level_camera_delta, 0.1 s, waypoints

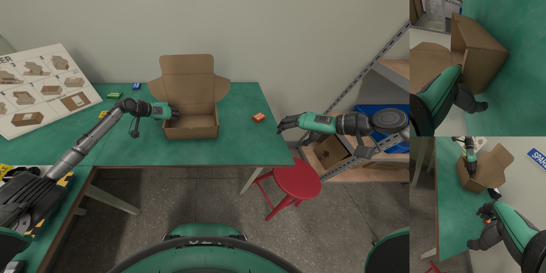R 318 401 310, -12 97 20, -80 -21 56, 69, tips 15 5 124, 21 89 125, 4 89 125, -12 90 122, -27 88 110. L -185 483 495, -4 80 60, -100 -1 -5, 71, tips 15 -8 124, 21 -95 126, 4 -93 125, -13 -91 122, -27 -90 109. Base. Head 0 46. Camera 1309, 0 79 62, 100 0 0

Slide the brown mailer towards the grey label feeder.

R499499501500500500501t500500500i500500500m500500500r500500500l499504499 L500501500501499500501t500504500i500504500m500503500r500500500l500498499 B501500500 E501500
